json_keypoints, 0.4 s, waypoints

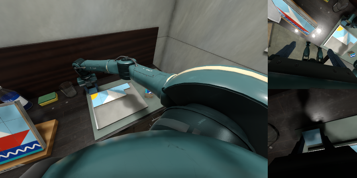R 619 -158 21, 0 -1 -100, -30 -95 1, 54. L 462 122 375, 0 0 -100, 1 -100 0, 110. Base. Head -45 46. Camera 87 -57 499, 49 -49 -72, -70 -71 0
{"right": {"points": [619.9, -157.1, 141.3, 630.8, -122.6, 21.0, 608.2, -193.2, 21.6]}, "left": {"points": [462.9, 121.5, 494.8, 462.8, 56.9, 374.6, 461.8, 186.9, 375.0]}, "base": [0.0, 0.0, 0.000], "head": [-0.779, 0.802]}

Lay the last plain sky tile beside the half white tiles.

{"right": {"points": [611.6, -165.4, 168.4, 621.1, -135.1, 48.2, 601.2, -197.3, 48.6]}, "base": [-0.2, 0.0, 0.000]}
